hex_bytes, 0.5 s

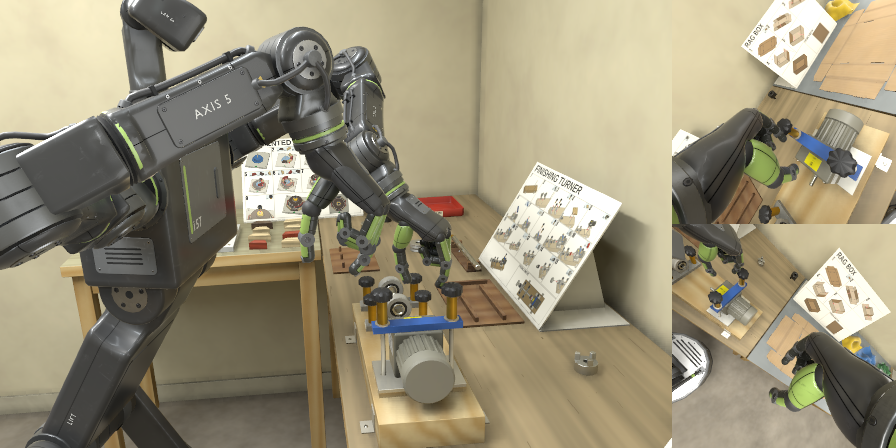R -14 238 638, -34 94 -4, 93 34 10, 26, tips 15 18 124, 15 75 126, 7 44 74, -10 40 66, -22 39 60. L 126 372 885, 0 100 0, -90 0 44, 25, tips 15 -18 124, 15 -72 125, 6 -44 74, -10 -40 66, -22 -39 59. Base. Camera 1407, -1 29 96, 100 5 0

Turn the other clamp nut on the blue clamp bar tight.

7FB801802800800800BA28008008008008008008008008008008008008008008007E07FE80080480180DAF68008008008097CA802800800800800800800800800800800800800
